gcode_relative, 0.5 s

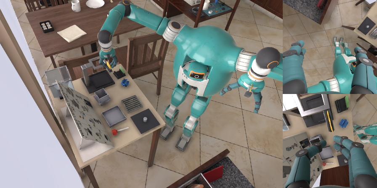R 407 -448 265, -11 -7 -99, -81 58 5, 17, tips 0 -18 145, 12 17 147, -12 17 147. L 392 282 483, 0 0 -100, 6 -100 0, 126, tips 0 75 145, 12 -74 147, -12 -74 147. Base. Camera 1077 233 1167, -53 -34 -78, -58 81 4

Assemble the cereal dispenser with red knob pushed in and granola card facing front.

T1 G91 G1 X69.7 Y82.2 Z-54.4 A-6.8 B-5.4 C-26.9 S16.7
